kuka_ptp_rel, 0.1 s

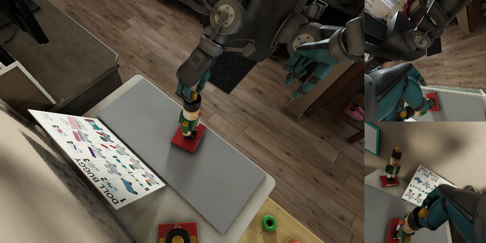R joints 129 6 -98 104 91 -87 107, 418 94 312, 1 1 -100, 98 -19 0, 19, tips 14 29 124, 24 63 125, 6 63 125, -10 42 58. L joints 23 110 16 124 152 -98 -102, 281 302 398, 41 -4 -91, 73 62 30, 25, tips 15 -20 124, 15 -75 126, 6 -44 74, -10 -40 66. Torso joints 302. Base. Camera 716 308 817, -36 -31 -88, -67 74 2

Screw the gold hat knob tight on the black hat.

R: PTP_REL {A1 -1.59, A2 -3.29, A3 0.59, A4 -5.04, A5 2.41, A6 -6.67, A7 7.82}
R: GRIP(4.1)
L: PTP_REL {A1 -0.09, A2 0.14, A3 0.12, A4 -0.11, A5 0.11, A6 -0.02, A7 -0.06}
L: GRIP(24.6)
